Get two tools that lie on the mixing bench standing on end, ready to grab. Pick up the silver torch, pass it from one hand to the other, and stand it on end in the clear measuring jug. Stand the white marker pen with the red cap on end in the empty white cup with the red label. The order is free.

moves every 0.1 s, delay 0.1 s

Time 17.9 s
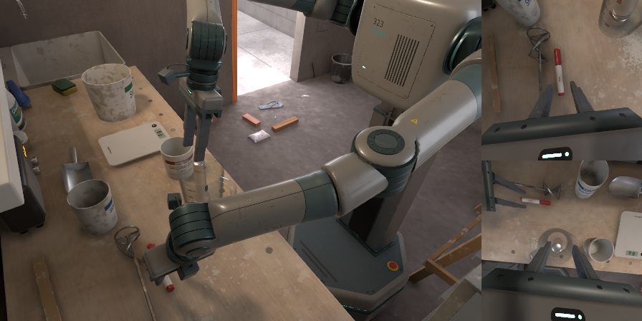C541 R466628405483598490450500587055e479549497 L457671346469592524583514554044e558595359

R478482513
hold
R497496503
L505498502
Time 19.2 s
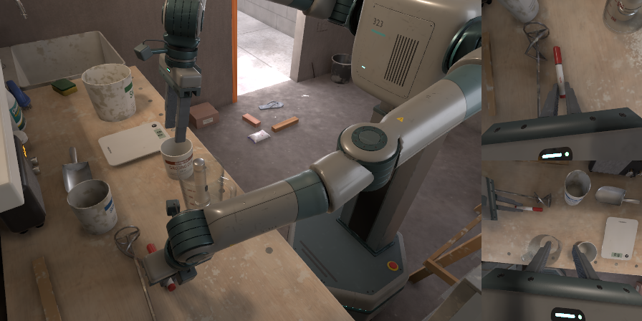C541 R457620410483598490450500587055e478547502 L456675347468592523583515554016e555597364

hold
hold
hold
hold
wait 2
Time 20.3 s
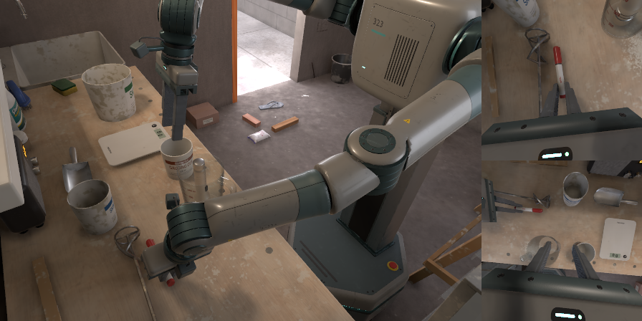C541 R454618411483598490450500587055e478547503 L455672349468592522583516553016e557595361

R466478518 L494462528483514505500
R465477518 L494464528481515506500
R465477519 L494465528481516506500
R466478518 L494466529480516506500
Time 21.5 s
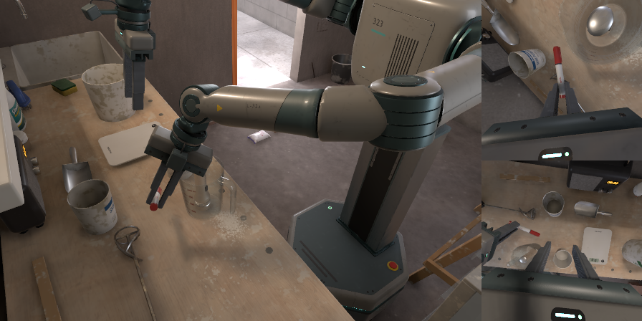C541 R432605422483598490450500587055e478544507 L448641376453587484588546490016e559567357

L498473538480516506500
L499475539480516506500
L499475540480516506500e489478523
L500476540480516506500e488479525
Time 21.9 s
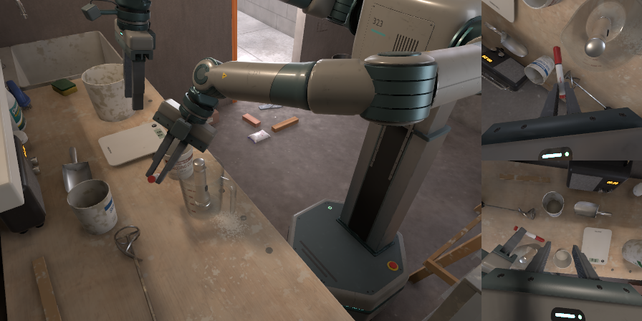C541 R432605422483598490450500587055e478544507 L447633387445579474582546465016e556560362

L501478541480515506500e488480527
L502480542480515506500
L503481543480516506500
L503482543480516506500
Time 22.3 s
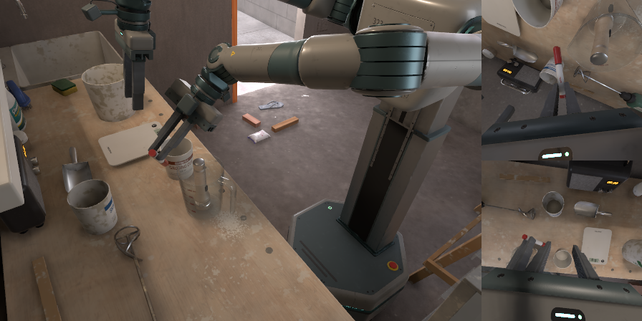C541 R432606422483598490450500587055e478544507 L446626400435569468572540443016e553552370

L504483544480516506500
L504485544480516506500
L505488545480516506500
L506489546480516506500
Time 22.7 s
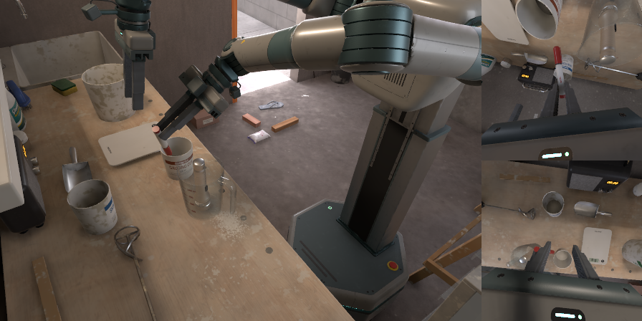C541 R432605422483598490450500587055e478544507 L447621414426558466558530424016e549548378

L507492546480516506500
L508495546480515506500
L508498545481515505500
L507502537483513505500e490510521
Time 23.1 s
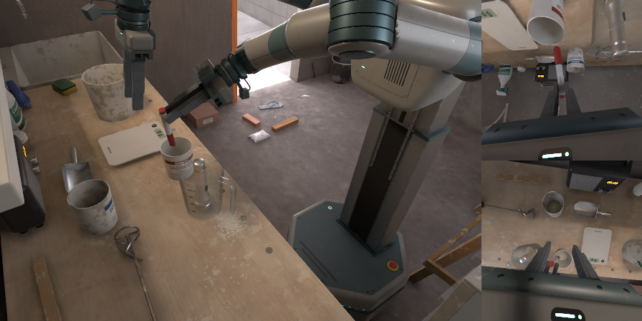C541 R432605422483598490450500587055e478544507 L448618428417546468542515410016e546545388

L506505528487511504500e492515511
L504505516e494516504
Le497509501
L502500502
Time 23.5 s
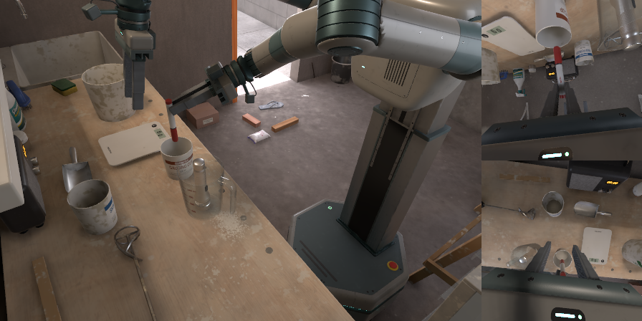C541 R432605422483598490450500587055e478544507 L450620438411537473530501405016e543548394

R502498500
L502499500499500500500
hold
hold
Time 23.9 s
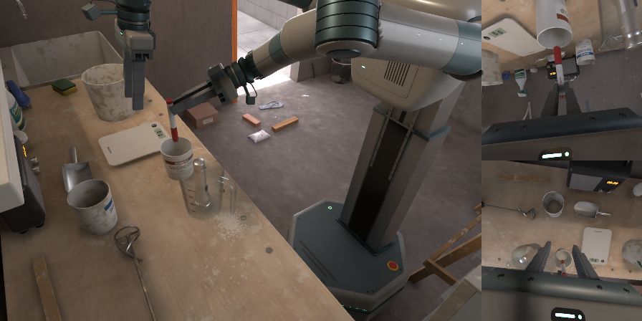C541 R432605422483598490450500587055e478544507 L450620439411537473529500404016e543548394

hold
hold
R503499499 L502499498
R503499498 L502499497
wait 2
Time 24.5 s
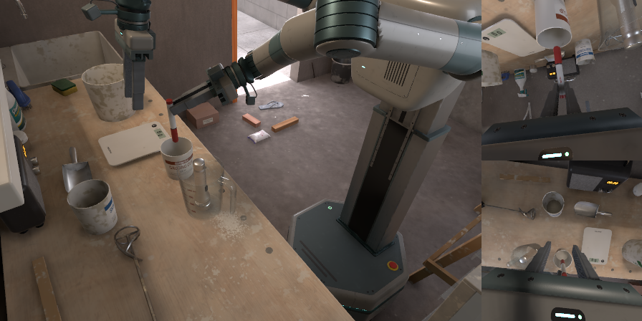C541 R432605422483598490450500587055e478544507 L450620439411537473529500404016e543548394

hold
R502498500 L502499500
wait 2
L502508501
L502519502e495527495
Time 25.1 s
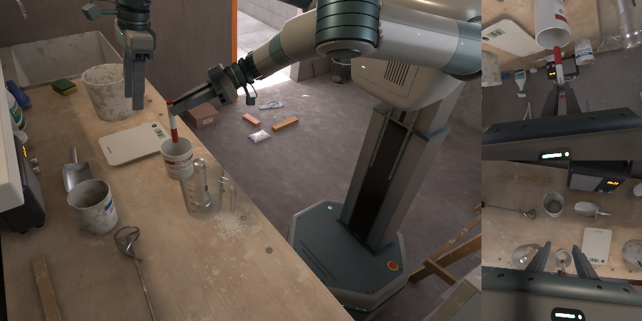C541 R432605422483598490450500587055e478544507 L450620438411537473529500404016e543548394

L502536502e492546493
L501549501e492562489
L502555500e493568491
L502554500e496564492
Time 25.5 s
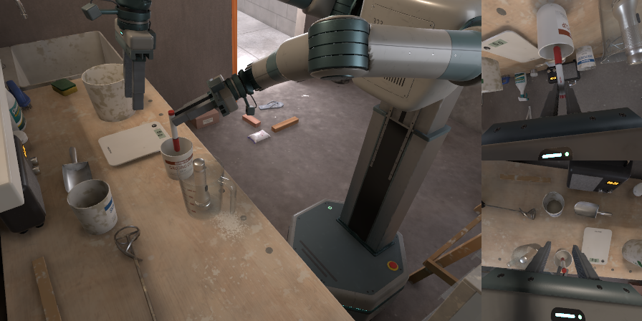C541 R432605422483598490450500587055e478544507 L450631439411537473529500404016e541558392

Re500501495 L503546500e499556494
L502538500e501549495
L502528500e502538496
L502518500
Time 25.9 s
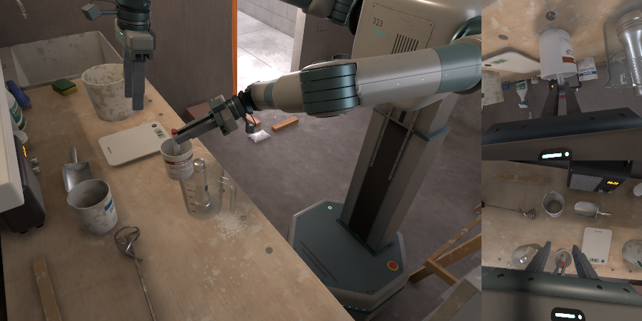C541 R432605422483598490450500587055e478544507 L450646439411537473529500404016e540577390

L502510500
hold
hold
hold
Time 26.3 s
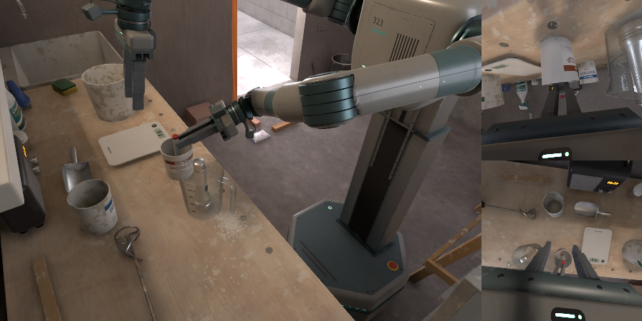C541 R433605422483598490450500587055e478544507 L450649439411536473529500404016e540583390

hold
L501499500500500500500
hold
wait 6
L502499500500500500527
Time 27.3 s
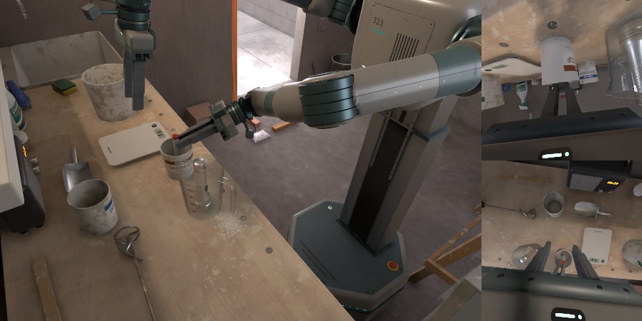C541 R432605422483598490450500587055e478544507 L450649439411536473529500404016e540583390

hold
hold
hold
hold
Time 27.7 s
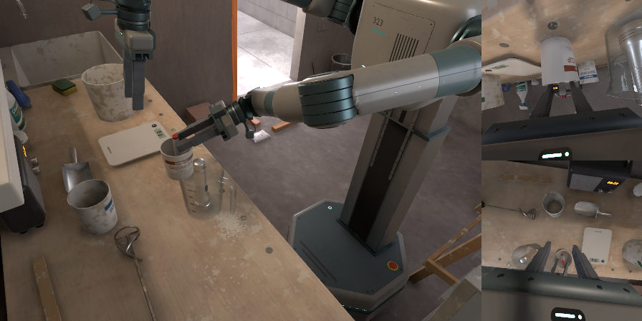C541 R432605422483598490450500587055e478544507 L450649439411536473529500404043e540583390

L501498499
hold
hold
hold
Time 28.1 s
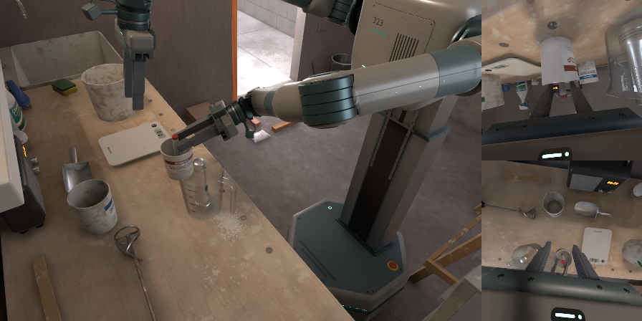C541 R432605422483598490450500587055e478544507 L450649439411536473529500404043e540583390

hold
hold
L507491501
L514482503
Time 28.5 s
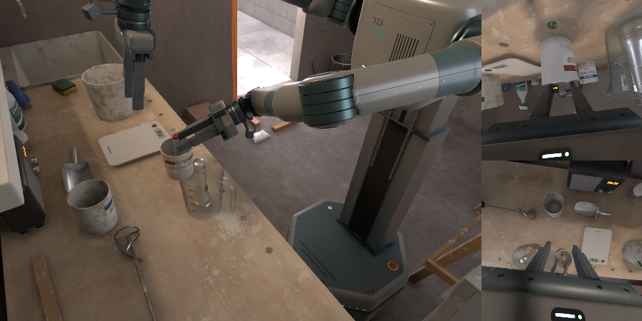C541 R432605422483598490450500587055e478544507 L450649439411536473529500404043e540583390

L525466506501500500500
L532454509
L532452508
L527459507
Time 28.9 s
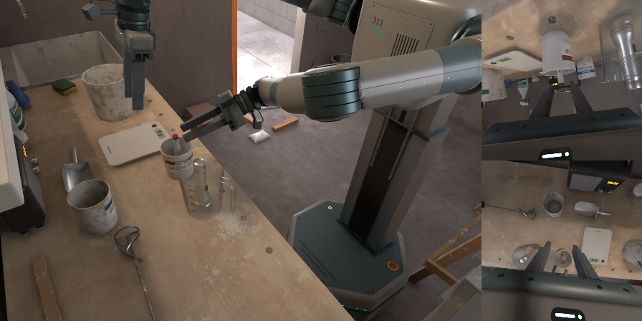C541 R432605422483598490450500587055e478544507 L457640441411536473529500404043e541577388

L518474505
L509486502
hold
hold
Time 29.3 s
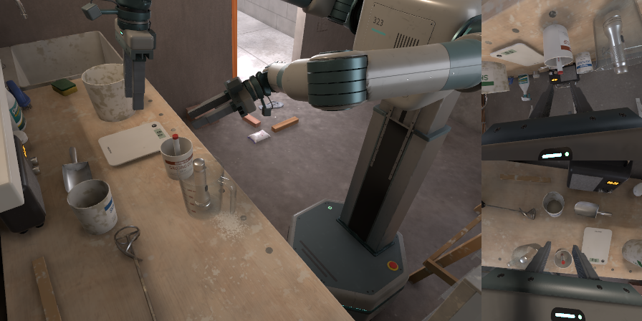C541 R432605422483598490450500587055e478544507 L462631443411537473529500404043e542571387

hold
L502498500
hold
hold
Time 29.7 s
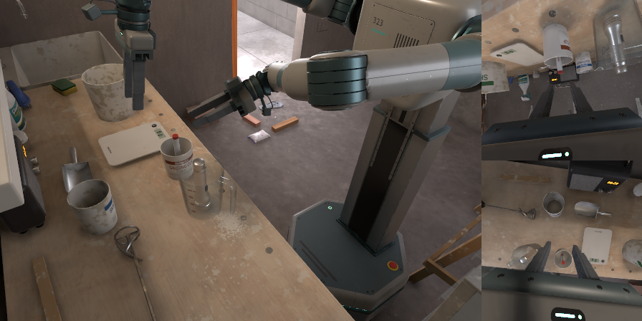C541 R432605422483598490450500587055e478544507 L462631443411536473529500404043e542570387

hold
L502498500
hold
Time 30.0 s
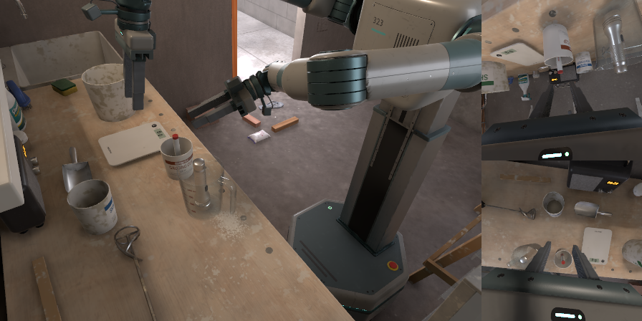C541 R432605422483598490450500587055e478544507 L462631443411536473529500404043e542570387

hold
hold
L501499500
done
